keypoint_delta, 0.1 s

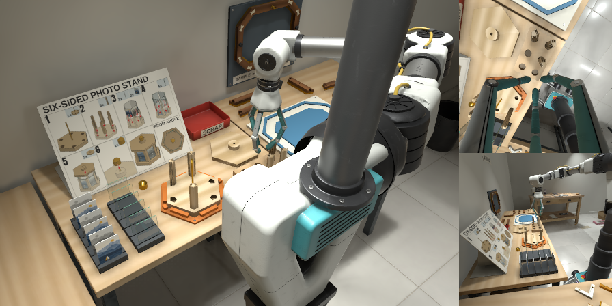R 115 771 951, -1 100 0, 53 0 -85, 25, tips 0 -19 199, 17 10 199, -16 9 199. Camera 937, 2 64 77, 100 -3 0

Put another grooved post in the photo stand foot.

R534524522502501495502501505t500500500i500499500m500499500
